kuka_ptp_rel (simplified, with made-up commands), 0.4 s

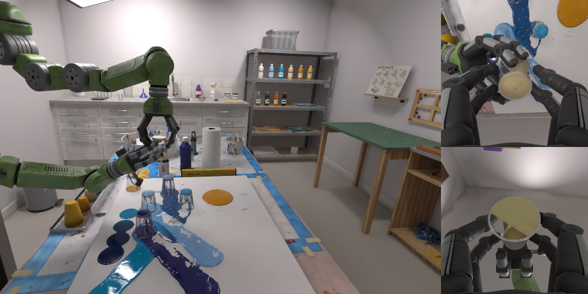R joints -22 -16 44 45 14 61 -144, 623 -92 302, 88 -9 47, 13 99 -6, 45, tips 18 -30 146, 18 30 146, -18 29 146, -18 -29 146. L joints -27 57 22 28 132 138 -32, 624 -92 322, -4 -6 -100, 99 -13 -3, 52, tips 18 34 147, 18 -34 146, -18 -34 147, -18 34 147. Torso joints 779. Base. Camera 703 -877 559, 16 94 -31, 99 -15 3

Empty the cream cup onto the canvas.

R: GRIP(30.2)
L: GRIP(39.4)
L: SET_thumb({thumb_x 0.0, thumb_y -7.9, thumb_z 0.1})
L: SET_index({index_x 0.0, index_y 7.2, index_z 0.1})
L: SET_middle({middle_x 0.0, middle_y 7.2, middle_z 0.1})
L: SET_ring({ring_x 0.0, ring_y -7.0, ring_z 0.1})
